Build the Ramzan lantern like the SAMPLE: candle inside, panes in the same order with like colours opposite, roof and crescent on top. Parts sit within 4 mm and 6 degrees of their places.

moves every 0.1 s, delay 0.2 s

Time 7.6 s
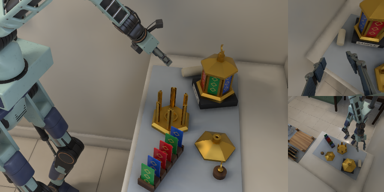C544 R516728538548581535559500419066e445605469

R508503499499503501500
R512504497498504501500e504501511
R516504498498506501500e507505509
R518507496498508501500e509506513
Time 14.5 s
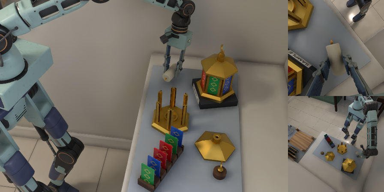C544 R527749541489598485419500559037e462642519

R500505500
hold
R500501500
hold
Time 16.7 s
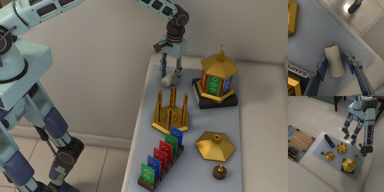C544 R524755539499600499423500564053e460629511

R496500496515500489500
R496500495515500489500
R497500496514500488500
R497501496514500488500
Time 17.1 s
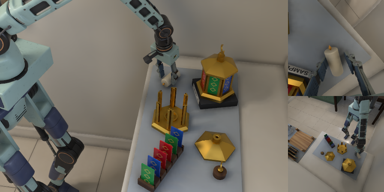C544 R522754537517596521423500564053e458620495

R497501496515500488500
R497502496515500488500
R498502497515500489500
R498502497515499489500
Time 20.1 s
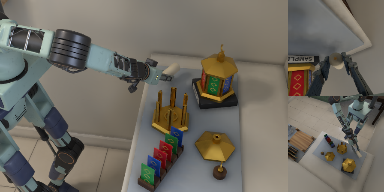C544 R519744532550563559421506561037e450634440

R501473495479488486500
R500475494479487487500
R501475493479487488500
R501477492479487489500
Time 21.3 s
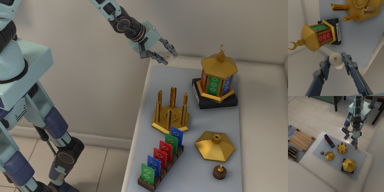C544 R520712519560575526431566469037e426588484

R501490476477485495500
R501492476478485496500
R501494475478485497500
R502495474477485498500
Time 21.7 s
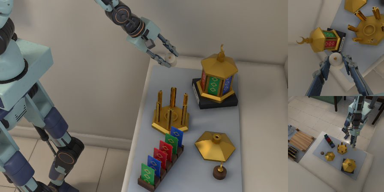C544 R521707509562577514447554434037e421585491

R502496474477485499500
R501495474478486500500
R501497472478486500500
R502507469480487501500
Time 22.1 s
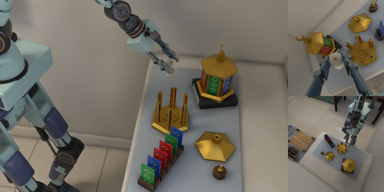C544 R522704496562578500470523407037e418584497

R502519469483489501500
R502535480490493501500e528522534
R501544494e533530539
R500541500e530530534
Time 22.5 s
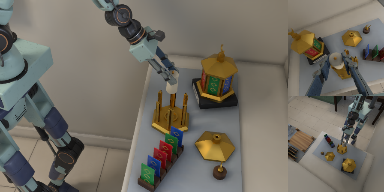C544 R522710485562578491485501401037e426590506

R500533500e523525524
R499521500e514516513
R499512501e507509506
R499505501e503504502
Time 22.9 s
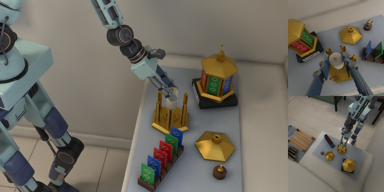C544 R523727485562578491486499401037e436601518

R500502500e502502501
R500501499e501501500
hold
hold
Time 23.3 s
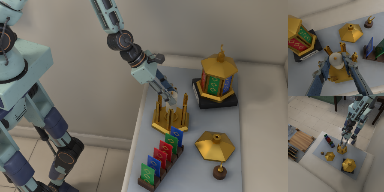C544 R523729485562578491486500401037e437602518

hold
R500506500499500500500
R501511499498500500500
R502512499
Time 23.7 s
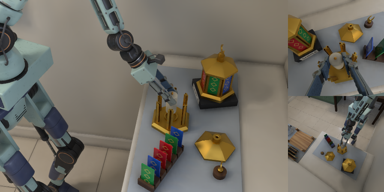C544 R522730485562578491486499401037e438603519

R501510500
R500507500
R500506500
R500505500
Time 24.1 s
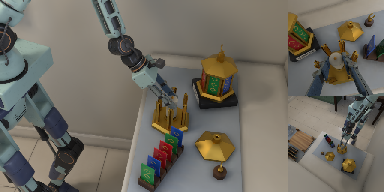C544 R523734484562578490486498401037e441607522

R500505500
R500505500
R500504500
hold
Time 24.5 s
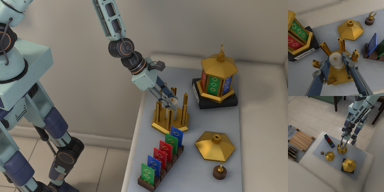C544 R523737484562578490486498401037e442609523

hold
R500500500
hold
R500500500500500501510
R500500500500500501508
hold
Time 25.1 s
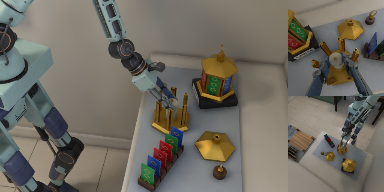C544 R523737484562578490486498401038e442610523

hold
R500499500
R500491500
R500482499
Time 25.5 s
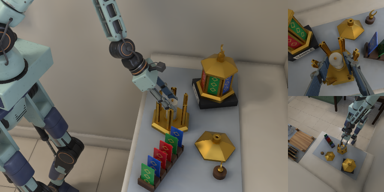C544 R523737484561578490486498401046e442609522

R499473499
R500468496500502500494
R499474484500507500500
R499482471500513501487
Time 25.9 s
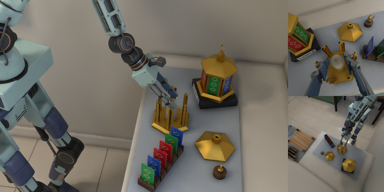C544 R523728484561578489486498401046e436600517

R498491464499516502500
R498496463499517502492
R498499463500517502500
R498500465500516501496
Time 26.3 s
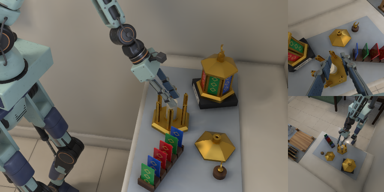C544 R522721469555579475463496407027e434597512

R500504470499513501500
R502508479499508501500
R503509488500504501500
R502507495
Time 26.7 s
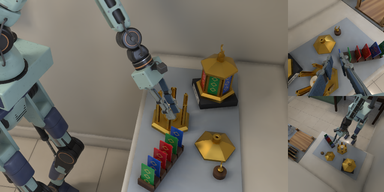C544 R522723456548580465447495416023e439600509

R502504499
R501503500
hold
hold
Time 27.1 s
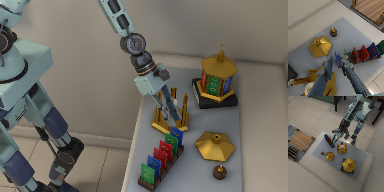C544 R523725455547581465446495416023e441602508

hold
R502506498501500498500
R503513495502500497500
R504517493502500498500
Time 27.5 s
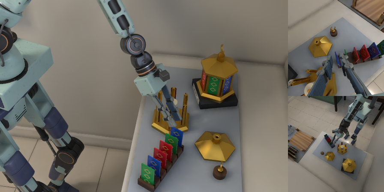C544 R523726454548580465446497416023e442602509

R505516494
R504512496
R502508498
R502504499
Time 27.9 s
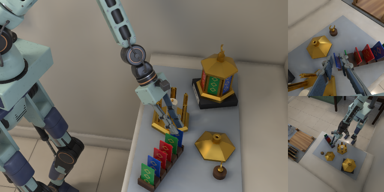C544 R525733452550580467446499416023e447607507

R501502500
hold
R500500500501500500477
hold
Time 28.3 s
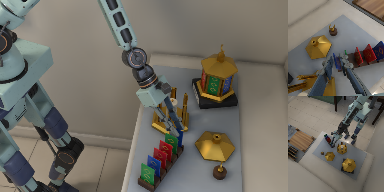C544 R525734452550580467446499416023e448609508

hold
hold
hold
hold
